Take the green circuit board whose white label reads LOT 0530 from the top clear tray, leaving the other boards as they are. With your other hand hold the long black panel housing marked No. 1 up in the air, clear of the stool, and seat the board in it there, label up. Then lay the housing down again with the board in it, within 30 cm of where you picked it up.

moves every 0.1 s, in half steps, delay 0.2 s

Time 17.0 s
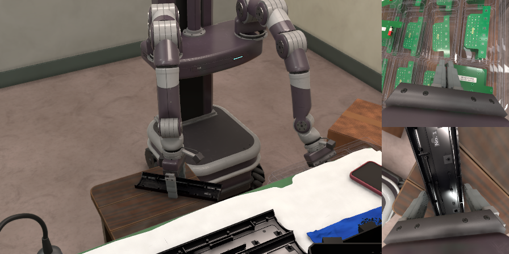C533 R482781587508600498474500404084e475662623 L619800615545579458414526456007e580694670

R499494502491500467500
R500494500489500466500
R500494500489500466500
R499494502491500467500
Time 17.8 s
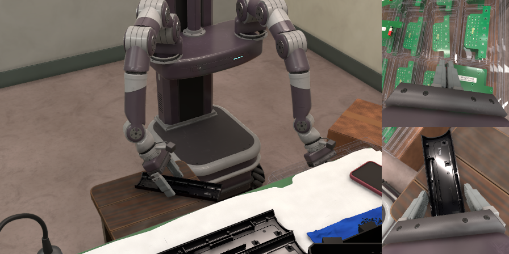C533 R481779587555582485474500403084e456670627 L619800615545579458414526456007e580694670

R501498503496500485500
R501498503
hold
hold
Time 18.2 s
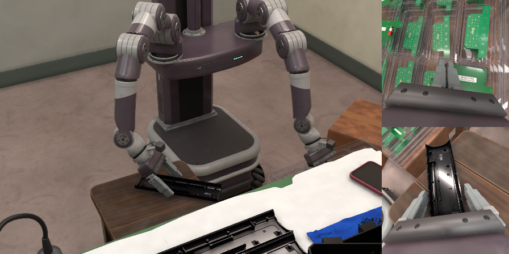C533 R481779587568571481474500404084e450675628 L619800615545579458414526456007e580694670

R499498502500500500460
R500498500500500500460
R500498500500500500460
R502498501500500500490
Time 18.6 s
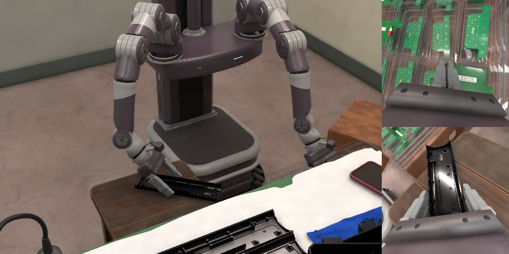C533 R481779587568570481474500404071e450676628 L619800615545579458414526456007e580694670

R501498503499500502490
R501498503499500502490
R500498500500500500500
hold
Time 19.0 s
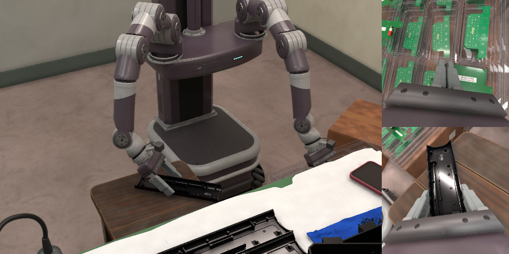C533 R481779587568571481474500404071e450675628 L619800615545579458414526456007e580694670

hold
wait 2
R501492503 L501484503
R501486503 L502466501
R501478503 L498450496499502502500
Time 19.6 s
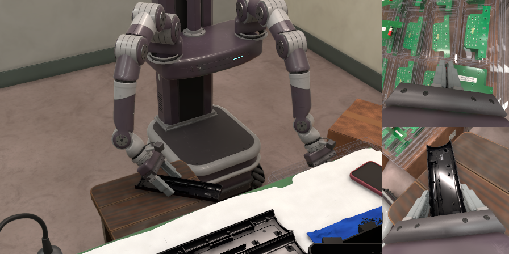C533 R481779587568571481474500404071e450676628 L619800615545579458414526456007e580694670

R502472501 L488442492499506502500
R506470502 L476430486499510504500
R511470502 L463420477500514507500
R519470504 L453414473502518508500
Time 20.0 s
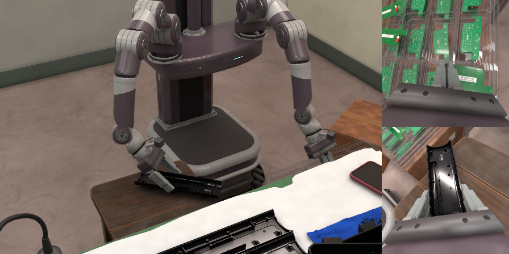C533 R481773587568571481474500404071e450670629 L616786614542579456412524460007e579680671

R531470504 L448412470499520509500
R539470507 L444416469498520511500
R543470508 L440420467498522511500
R546470507 L435422460499524509500
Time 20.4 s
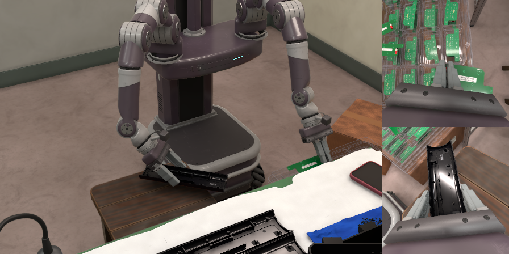C533 R487767588568571481473500404071e455664630 L605768607530581450406519473007e575664673

R549472507 L429428459499524509500
R550476508 L424436458498524511500
R550478508 L418444454498526511500
R550480508 L413454450497526508500
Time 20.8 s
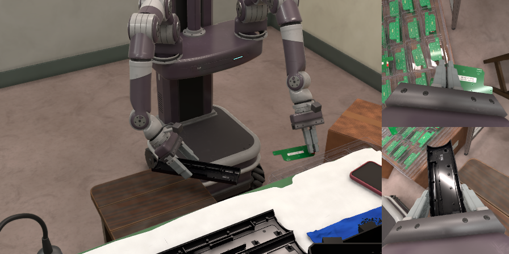C533 R498762589568571481473500404071e462659631 L590753599516582445401512490007e570653674

R550482508 L410466448497526508500
R549486507 L406478446500528507500
R543488505 L405492447500526507500
R537492506 L410504451498522506500
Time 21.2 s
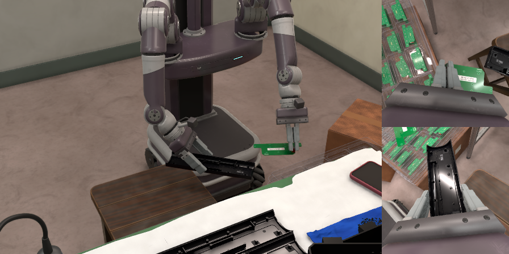C533 R509759591568571481473500404071e470655633 L570746588500582443401507510007e563651671

R530494506 L418510454497520505500
R521496505 L439510466498516503500
R514498505 L460508477499510502500
R508498503 L479502488
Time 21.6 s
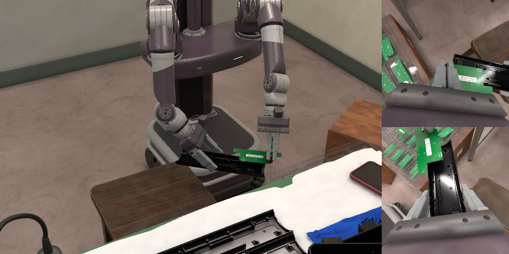C533 R515758592568571481474500404071e474655633 L554748578490582444403504524007e557659666

hold
hold
hold
L486496503502502501500
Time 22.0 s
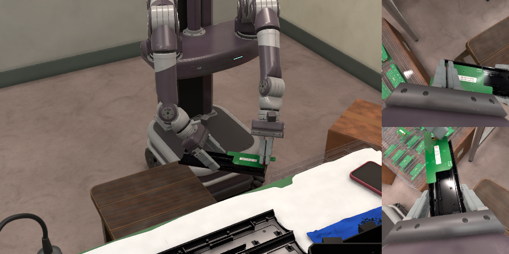C533 R516758592568571481474500404071e475655634 L551749577489582444403504526007e555661666

L468494505504502501500
L452494511507500500500
L443498517507500500500
L442504518506502499500
L444506518506502499500
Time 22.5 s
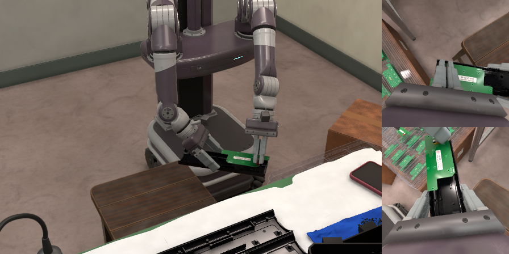C533 R516758592568571481474500404071e475655633 L545748577488584446404503526007e552661666

L455506516
L469506510
L484508506502500501500
L492512504
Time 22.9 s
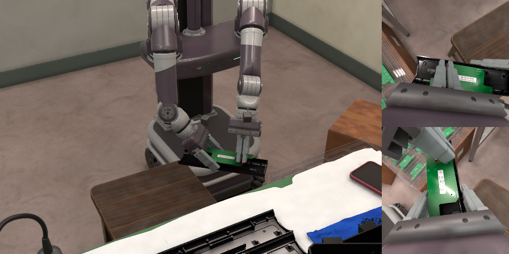C533 R516758592568571481474500404071e475655633 L532750581488586450404503527007e544661666

hold
L499500502
hold
L502498501
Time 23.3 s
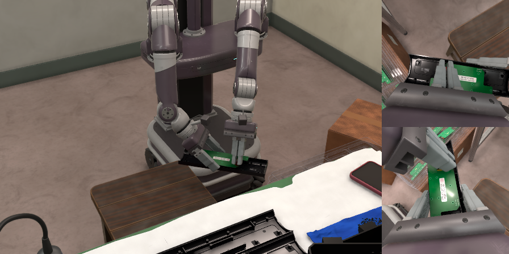C533 R516758592568571481474500404071e475655634 L530752581488586451404502527007e544662666

hold
L502500501501498498500
L501502503502498497500
L501504503
L499504502
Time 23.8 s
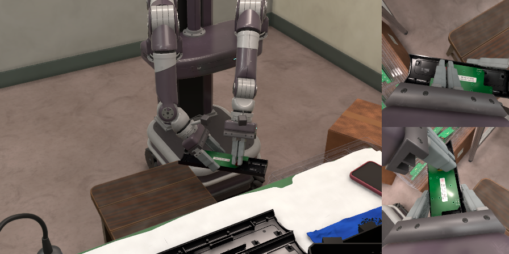C533 R516758592568571481474500404071e475655634 L530753581490587451404503526007e543663666

L500504500
L500504500
R501496503498498499500
R501494503
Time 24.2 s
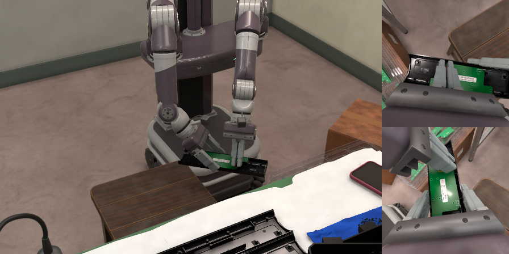C533 R516758592568571481473500404071e475655633 L530754581489587452404503526007e543664666

hold
hold
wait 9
L502502501491500499500
L502504501484500499500
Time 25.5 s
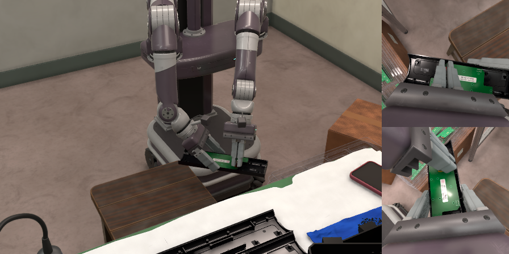C533 R516758592568571481474500404071e475655633 L530754581490587451404503526007e543664665

L501506503483500496500
R501494503499500497500 L502506501486502495500
L499510497488502497500
L504510501489502495500
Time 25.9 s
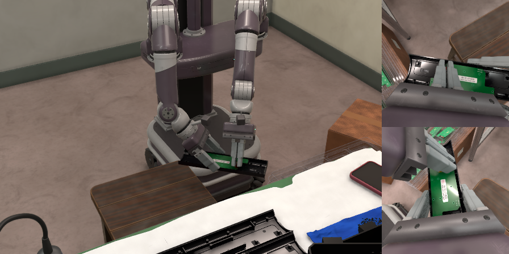C533 R516759592568571481474500404071e475655633 L530754581491581442404507526007e542662666

L508508503492502494500
L508508503495502494500
L509510501
Le505526511
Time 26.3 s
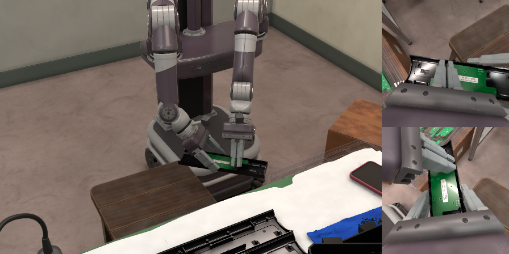C533 R516759592567572481473500404071e475655633 L530754581491578438404511527007e542662667

Le505524511
Le505524511
Le505524511
Le505524511
Le505524511
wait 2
L505498503
L502488501499498497513
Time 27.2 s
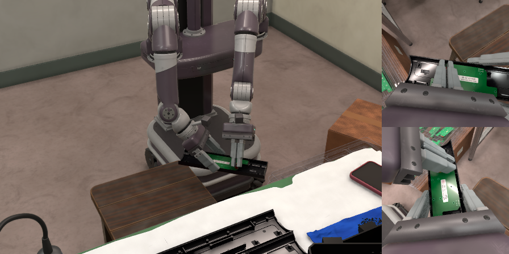C533 R516759592567572481473500404071e475655633 L530755581491578438404511528007e542662667

L500490500
L501496503499500497500
hold
L502498501
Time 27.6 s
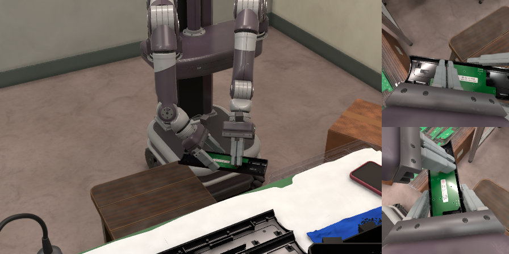C533 R516758592569570481474500404071e474655634 L530753581491578438404511527007e542660667

hold
hold
hold
hold
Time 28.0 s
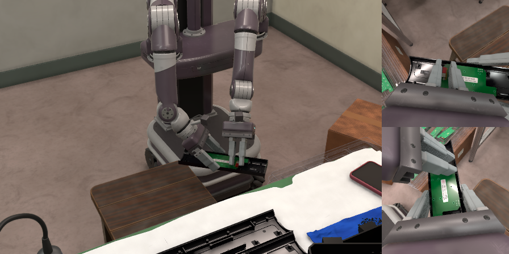C533 R516758592568571482474500403071e475655633 L530753581491577437405511528020e542660667

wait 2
L502496501
L502488504
L502480504
L502474508501498498504
L502466518
R496498499 L506462533
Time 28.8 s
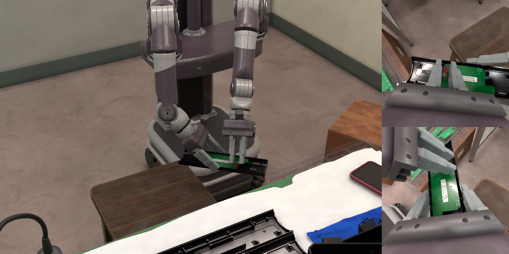C533 R516758592568570481474500403071e474655633 L530750582491577437405511528021e542657668

R485502494500502500500 L513462545
R478504490500504500500 L516466555
R461508483500506500500 L523470566
R440514474499508502500 L531476579
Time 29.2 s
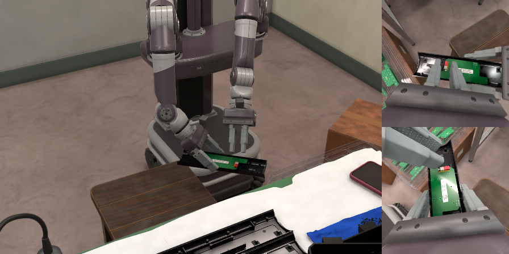C533 R514759591568570481473500404071e473656633 L532743589492578437404512527024e543646673

R427518465497510501500 L532480585
R423520464498510499500 L532482580
R423520464500510500500 L527484564
R421520463499510502500 L517488546
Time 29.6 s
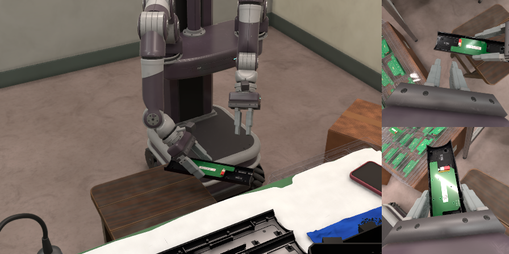C533 R501762584567570477468500405071e463661630 L538738606492577437404512527024e547635682

R423520464499510502500 L511494527
R429520469499510502500 L505498513e517602635
R443524473499508502500 Le514606633
R457530481498506499500 Le514606633
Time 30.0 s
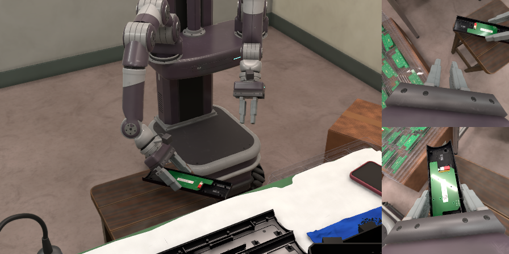C533 R486767577566570473462500408071e455667628 L541736614492578437404512527024e548631685

R476534489498504499500 Le514606633
R492536497 Le514606633
R499530502 Le514606633
R502522501 Le514606633
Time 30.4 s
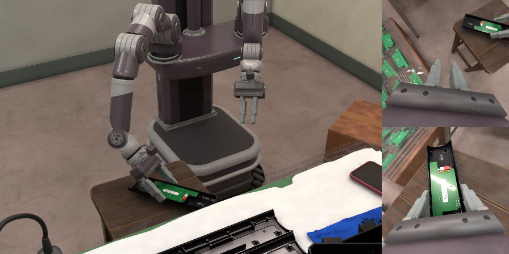C533 R476774572565570470458500409071e449675626 L541736614492578438404512527024e548631685

R502512501 Le514606633
Le514606633
Le514606633
L501498503e514606633
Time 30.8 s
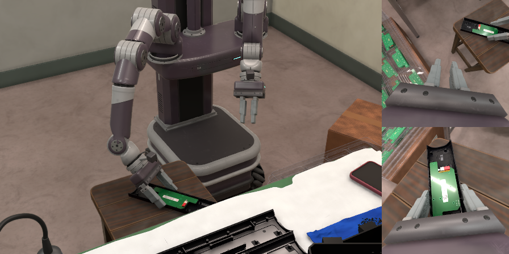C533 R476779572565570470458500409071e449680626 L541736614492578438404512527024e548631685

Le514606633
Le514606633
Le514606633
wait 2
R501502503499502502523
hold
R502500501
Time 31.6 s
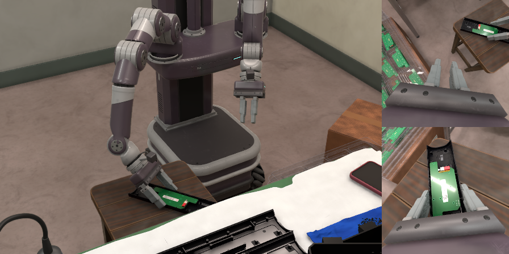C533 R476779572565570470458500409072e449680625 L541736614492578438404512527024e548631685

hold
hold
R502492501
R502480501
R499464502
